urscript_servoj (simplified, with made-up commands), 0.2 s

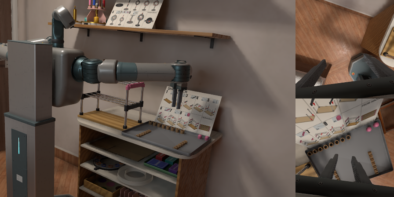R joints 99 64 -97 92 -86 90 -118, 600 -479 191, -1 0 -100, -56 -83 0, 46. L joints 92 84 -74 122 -80 105 -118, 419 480 261, 0 0 -100, 39 -92 0, 128. Torso joints 664. Base. Camera -956 -1132 602, 85 47 -22, 50 -86 8
right: servoj([1.7227, 1.1156, -1.7000, 1.6089, -1.4986, 1.5775, -2.0616])
right: rq_move(164)
left: servoj([1.5987, 1.4671, -1.2927, 2.1367, -1.4016, 1.8256, -2.0525])
left: rq_move(0)
set_torso([0.664])
set_base([0.000, 0.000, 0.0000])

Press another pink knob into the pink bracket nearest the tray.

right: servoj([1.6463, 1.1305, -1.7113, 1.4576, -1.5339, 1.5018, -2.1745])
set_base([0.000, 0.000, -0.0002])
